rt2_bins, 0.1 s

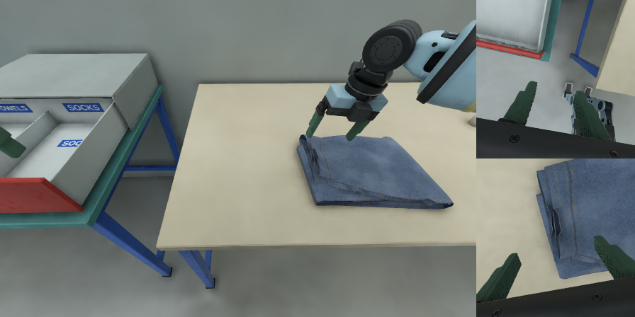R 573 -239 144, 7 11 -99, 1 -99 -11, 100. L 400 365 264, 9 0 -100, 0 -100 0, 50. Base. Head 0 48. Camera 204 0 459, 67 0 -74, 0 -100 0

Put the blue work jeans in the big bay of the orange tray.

0 128 128 124 124 129 128 30 128 128 128 128 128 128 138 128 128 128 128 128
